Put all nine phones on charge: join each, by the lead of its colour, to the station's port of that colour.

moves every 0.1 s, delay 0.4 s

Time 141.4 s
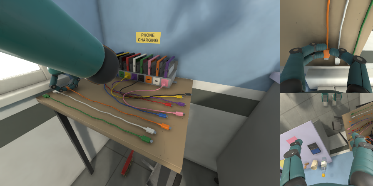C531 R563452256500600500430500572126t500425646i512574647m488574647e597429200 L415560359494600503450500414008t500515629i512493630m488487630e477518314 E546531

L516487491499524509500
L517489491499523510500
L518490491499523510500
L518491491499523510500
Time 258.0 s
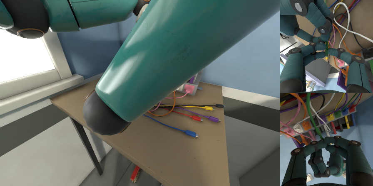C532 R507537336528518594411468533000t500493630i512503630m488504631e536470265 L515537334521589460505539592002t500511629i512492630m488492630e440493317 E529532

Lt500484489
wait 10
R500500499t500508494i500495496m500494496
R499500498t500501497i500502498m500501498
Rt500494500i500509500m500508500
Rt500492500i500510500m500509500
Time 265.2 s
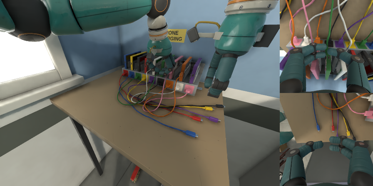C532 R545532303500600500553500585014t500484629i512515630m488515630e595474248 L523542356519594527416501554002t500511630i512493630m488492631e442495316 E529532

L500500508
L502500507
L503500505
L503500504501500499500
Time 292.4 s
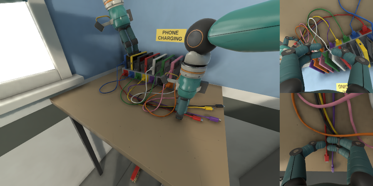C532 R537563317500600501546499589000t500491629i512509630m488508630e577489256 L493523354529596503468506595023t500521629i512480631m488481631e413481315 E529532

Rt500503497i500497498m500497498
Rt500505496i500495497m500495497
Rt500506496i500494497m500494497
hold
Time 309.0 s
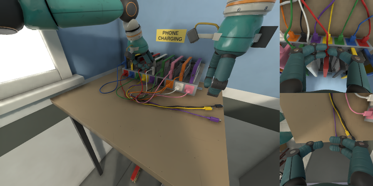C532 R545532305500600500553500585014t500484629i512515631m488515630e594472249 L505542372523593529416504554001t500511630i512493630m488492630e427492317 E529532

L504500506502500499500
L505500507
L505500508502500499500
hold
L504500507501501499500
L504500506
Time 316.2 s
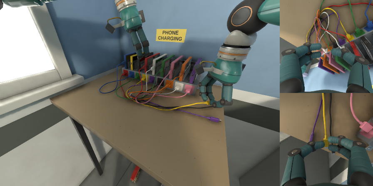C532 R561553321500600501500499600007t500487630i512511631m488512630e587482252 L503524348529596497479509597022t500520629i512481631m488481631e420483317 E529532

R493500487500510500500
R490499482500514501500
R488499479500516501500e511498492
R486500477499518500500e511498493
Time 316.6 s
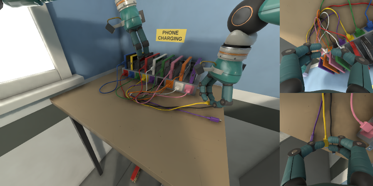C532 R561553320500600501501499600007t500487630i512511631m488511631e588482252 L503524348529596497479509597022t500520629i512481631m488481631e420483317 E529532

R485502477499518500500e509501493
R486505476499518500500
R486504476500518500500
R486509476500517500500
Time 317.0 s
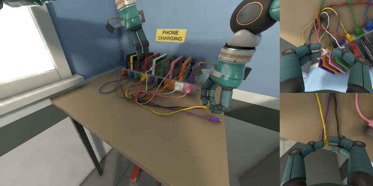C532 R556553312500600501524499597007t500487630i512511631m488511631e593482248 L503524348529596497479509597022t500520629i512481631m488481631e420483317 E529532

R488511481500513501500
R492512488500507501500
R495512493499503500500
R497511495
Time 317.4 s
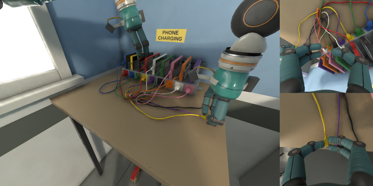C532 R550555301500600500549499587007t500487630i512511631m488511631e597485244 L503524348529596497479509597022t500520629i512481631m488481631e420483317 E529532

R498507497
R499505498
hold
hold
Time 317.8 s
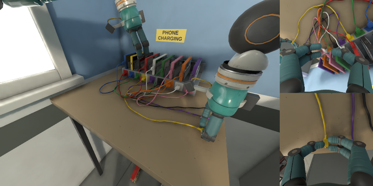C532 R547560296500600500557500582007t500487630i512511631m488511631e597487243 L503524348529596497479509597022t500520629i512481631m488481631e420483317 E529532

hold
Rt500505497i500495498m500496498
R500501500501500500500t500500501i500499500m500499500
Rt500498500i500502500m500502500
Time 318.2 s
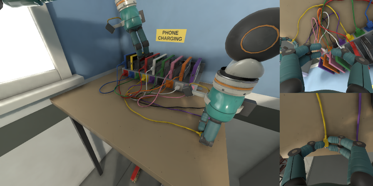C532 R546562295500600500558500582007t500488630i512511631m488511631e597489243 L503524348529596497479509597022t500520629i512481631m488481631e420483317 E529532

R500501500500500500500t500497500i500503500m500503500
Rt500495500i500505500m500505500
Rt500495500i500505500m500505500
hold
hold
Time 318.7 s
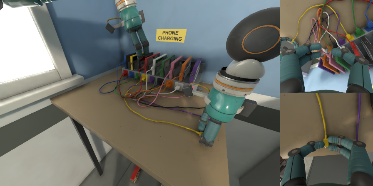C532 R546562295500600501558499582008t500487630i512512631m488512631e597489243 L503524348529596497479509597022t500520629i512481631m488481631e420483317 E529532

hold
hold
R499498500
R499494500
R496490503t500503499i500498499m500499499
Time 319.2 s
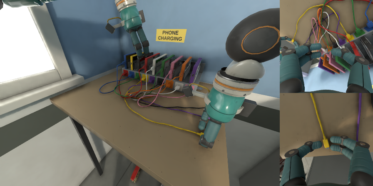C532 R546562295500600500558500582019t500481630i512517631m488517631e597489243 L503524348529596497479509597022t500520629i512481631m488481631e420483317 E529532

R489486508500499500500t500506497i500496498m500496498
R481487512500497500500t500503499i500498499m500498499
R477492514500497500500t500504498i500496499m500496499e480494517
R480496512500498500500t500506497i500494498m500495498
R486497509500498500500t500498501i500501501m500501501
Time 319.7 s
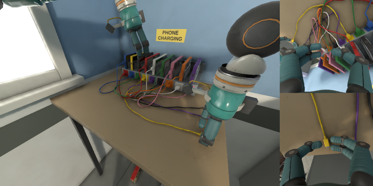C532 R545560296500600501558500582019t500482630i512517631m488517631e597488244 L503524348529596497479509597022t500520629i512481631m488481631e420483317 E529532

R492499505i500502501m500502501
Rm500503502
Rm500501501
hold
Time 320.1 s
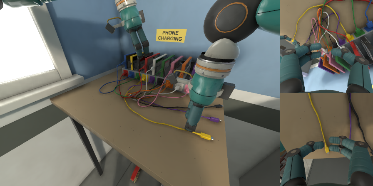C532 R537556301500600501554500584008t500487627i512513629m488513629e589486250 L503524348529596497479509597022t500520629i512481631m488481631e420483317 E529532

hold
R500503498500497500500
R500507497500494500500
R500512495500491500500
R500515494500489500500
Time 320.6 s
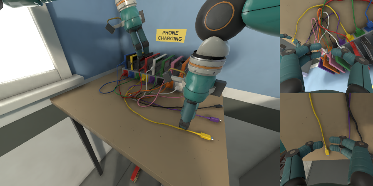C532 R534555302500600500553500584014t500484629i512514630m488515630e587486251 L503524348529596497479509597022t500520629i512481631m488481631e420483317 E529532

R501514495500492500500
R501511497500496500500
R501507499
R500504500
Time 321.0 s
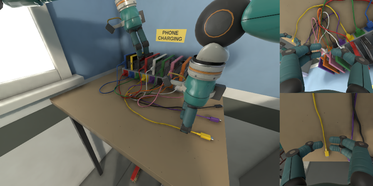C532 R534558301500600500546500589014t500484629i512514630m488515631e588487251 L503524348529596497479509597022t500520629i512481631m488481631e420483317 E529532

R500502500
hold
hold
R501502500
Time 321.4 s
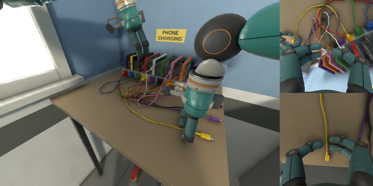C532 R535563300500600500539500592014t500484629i512514630m488515631e588489250 L503524348529596497479509597022t500520629i512481631m488481631e420483317 E529532

Rt500505500i500496500m500496500
R500502500
Rt500505501i500496501m500496501
Rt500503501i500496501m500496501
Rt500503501i500496501m500496501
Rt500503500i500495500m500495500
Rt500503500i500495500m500495500
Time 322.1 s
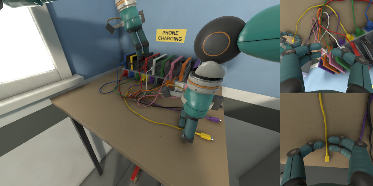C532 R535564300500600500539500592008t500487629i512512630m488512630e588490250 L503524348529596497479509597022t500520629i512481631m488481631e420483317 E529532

Rt500504500i500495500m500495500
Ri500495500m500495500
Rt500499500i500495500m500495500
Rt500500499i500497499m500497499
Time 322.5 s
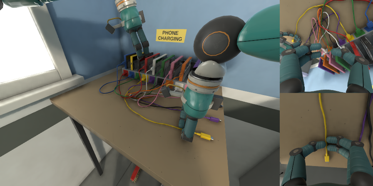C532 R535564300500600500539500592000t500491629i512507630m488508630e588490250 L503524348529596497479509597022t500520629i512481631m488481631e420483317 E529532

Rt500503498i500498498
Rt500506497i500497498m500497498
Rt500507496i500496497m500496497
Rt500506497
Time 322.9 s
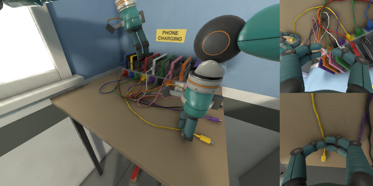C532 R535563300500600501539500592000t500491630i512504631m488504631e588490250 L503524348529596497479509597022t500520629i512481631m488481631e420483317 E529532

hold
hold
hold
hold
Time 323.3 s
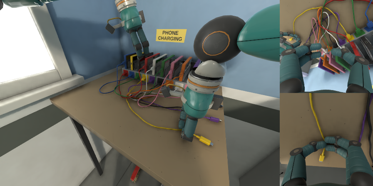C532 R535564300500600500539500592000t500492629i512504630m488504630e588490250 L503524348529596497479509597022t500520629i512481631m488481631e420483317 E529532

hold
hold
R501500500t500508496i500494497m500495497
R501498500t500509494i500493496m500493496
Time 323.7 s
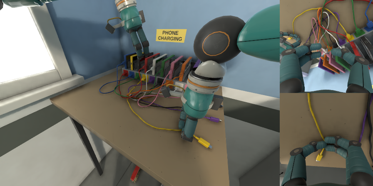C532 R535564300500600500539500592000t500492629i512504630m488504630e588490250 L503524348529596497479509597022t500520629i512481631m488481631e420483317 E529532

R500493500
R499487500500500499500t500509494
R497477502502497497500
R494469505504494494500
R490474508507490489500
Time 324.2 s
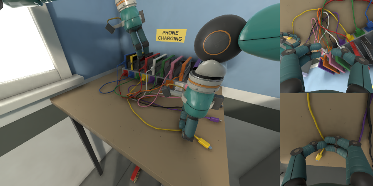C532 R535563300500600500539500592000t500493629i512504630m488504630e588490250 L503524348529596497479509597022t500520629i512481631m488481631e420483317 E529532

R486484510510487485500e478479517
R484490511511485483500
R484492513511485483500
R484494512511485483500
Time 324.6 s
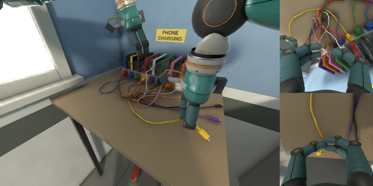C532 R533552301507600505533493594000t500493629i512504630m488504630e587484252 L503524348529596497479509597022t500520629i512481631m488481631e420483317 E529532

R485493512512485483500
R484493511512484483500
R485494511511484483500
R485494512511485484500
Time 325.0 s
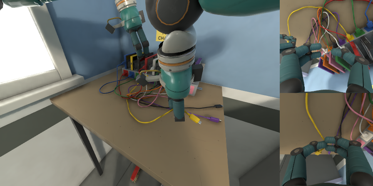C532 R527548307528593525507472596000t500493629i512504630m488504630e576476259 L503524348529596497479509597022t500520629i512481631m488481631e420483317 E529532

R485494512512485484500
R486494512512485483500e472492505
R486494512512485483500e472493504
R486494512511485483500e474496503
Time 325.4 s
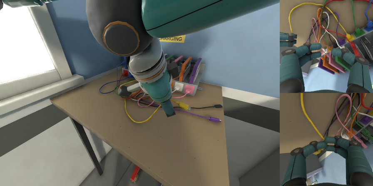C532 R521544313541577549475458587000t500493629i512504630m488504630e564472263 L503524348529596497479509597022t500520629i512481631m488481631e420483317 E529532

R486495511511485483500e476497502 L501500499
R486495512512484484500e477498500 L506501496499502500500
R487494513511485484500 L512501492499504500500
R489495516511485484500 L522502485498508499500
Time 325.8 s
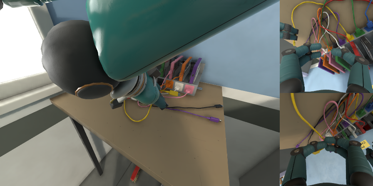C532 R514541319544554571445454569000t500493629i512504630m488504630e552470265 L503524348529596497479509597022t500520629i512481631m488481631e420483317 E529532

R491498519510486485500 L530504480497511499500
R496499521507490490500 L533503479497512499500
R501500521504495495500 L530503480497511499500
R502502516 L522503485498508500500
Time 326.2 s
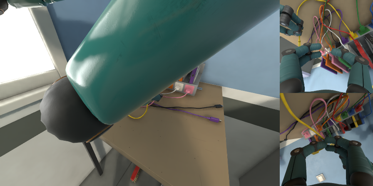C532 R508538326534527590418462543000t500493629i512504630m488504630e539469265 L508525344529595493486511598023t500520629i512481631m488481631e425484318 E529532

R502502509500499499500i500492495 L513501492499504500500
R501501504 L505500496
hold
R500501500 L500500500
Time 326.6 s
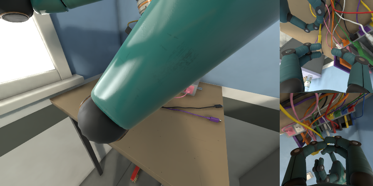C532 R507537334528517595411469532000t500493629i512504630m488504630e537471265 L520526336529595485501515599023t500520629i512481631m488481631e434486319 E529532

hold
hold
hold
hold
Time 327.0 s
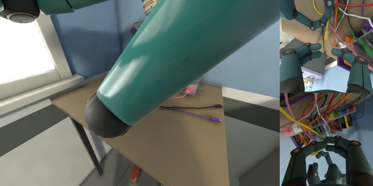C532 R507537336527517595410469531000t500493629i512504630m488504630e537471265 L522526335528595484503516599023t500520629i512481631m488481631e437486319 E529532

L497502500498501499500
L494505501495502498500
L489509502492502497500
L485512501490502497500
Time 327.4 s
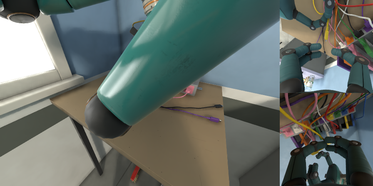C532 R507538336527517595410469531000t500493629i512504630m488504630e537472265 L522526335528595484503516599023t500520629i512481631m488481631e437486319 E529532

L485516500489502497500e490509497
Re497498500 L489517499490502497500e493509497
L495515498493502498500
L500510497
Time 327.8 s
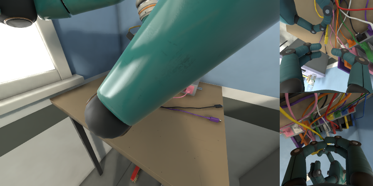C532 R507538336527517595410469531000t500493629i512504630m488504630e537472265 L519529335531592475506524597023t500520629i512481631m488481631e435488318 E529532

L502507497
L502504498
hold
hold
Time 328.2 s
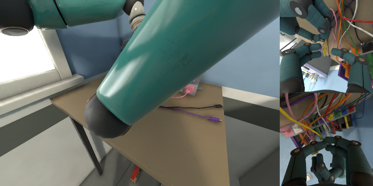C532 R507538336527517595410469531000t500493629i512504630m488504630e536471265 L515535334534586463510536593023t500520629i512481631m488481631e432492317 E529532

L498499500t500499500
L497498499t500496499i500502499m500502499
Lt500496500i500504500m500503500
L500499500t500496500i500505500m500505500
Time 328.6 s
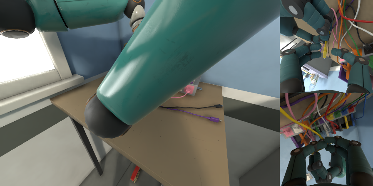C532 R507538336527517595410469531000t500493629i512504630m488504630e536471265 L515537333533587463510536593023t500520629i512481631m488481631e433493317 E529532

Li500505500
Lt500497500i500505500m500505500
Li500505500m500505500
Lt500497500i500505500m500505500
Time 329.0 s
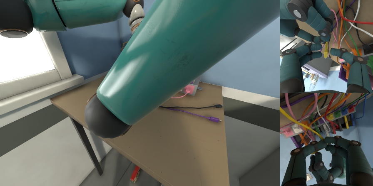C532 R507538336527517595410469531000t500493629i512504630m488504630e536471265 L515536333533587463510536593017t500517629i512483630m488482630e432493317 E529532

Lt500497500i500505500m500505500
Lt500496500i500505500m500505500
Lt500501500i500505500m500501500
Lt500497498i500503498m500503498
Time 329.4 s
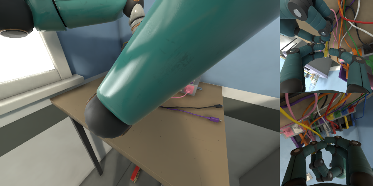C532 R507538336527517595410469531000t500493629i512504630m488504630e536471265 L515536333533587463510536593008t500514629i512489631m488488631e432493317 E529532

Lt500490494i500508495m500509495
Lt500484490i500512492m500513492
Lt500484490i500512492m500513492
Li500513492
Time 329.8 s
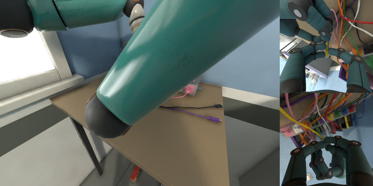C532 R507538336527517595410469531000t500493629i512504630m488504630e536471265 L515536333533587463510536593005t500513630i512493632m488491631e432493317 E529532

hold
Lm500513492
hold
hold
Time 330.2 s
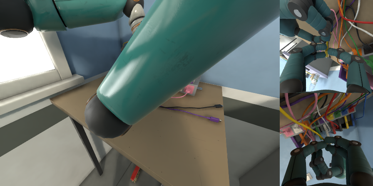C532 R507538336527517595410469531000t500493629i512504630m488504630e536471265 L515536333533587463510536593002t500511629i512493630m488492630e432493317 E529532

R500500499t500508495i500494496m500495497
R500500498t500502497i500500498m500501498
Rt500495500i500508500m500508500
Rt500492500i500510500m500510500
R499500500t500491501i500511501m500510501
R499500499t500496501i500505501m500504501
R499499496t500498501i500503501m500503501
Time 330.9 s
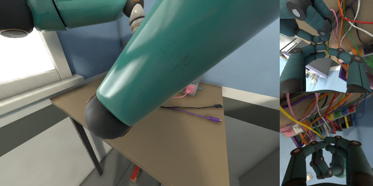C532 R507538336527517595410469531000t500492628i512505629m488506629e536471265 L515536333533587463510536593002t500511629i512494630m488492630e432493317 E529532

R498498493t500499500i500501500
R497497487500501501500m500501500
R498496481499503503500
R502496478496507507500
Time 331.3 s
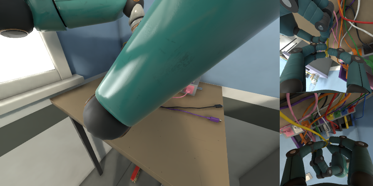C532 R507538335527517595410469531012t500485629i512514631m488514630e536471265 L515536333533587463510536593002t500511629i512494630m488492630e432493317 E529532

R508496479493511512500e511492501
R513496483491515515500
R516496488490516516500
R517498490490516517500
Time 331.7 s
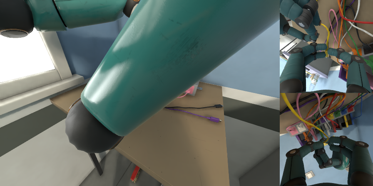C532 R506536328530519593412467535014t500484629i512515630m488515631e537470265 L515536333533587463510536593002t500511629i512494630m488492630e432493317 E529532

R518497491490517518500
R519497492490517517500
R520497493490517517500
R519498492490517517500e528498496
